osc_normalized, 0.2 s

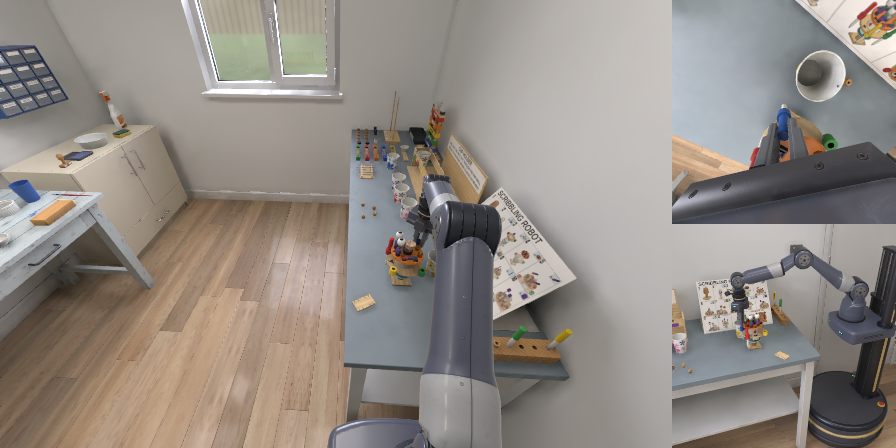R 681 -105 901, -4 3 -100, -65 -76 0, 14. Base. Camera 24 157 1529, 76 3 -65, 5 -100 0

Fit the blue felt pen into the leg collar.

[-0.003, 0.001, 0.040, -0.023, -0.018, 0.002, 1.00, 0.000, 0.000, 0.000]
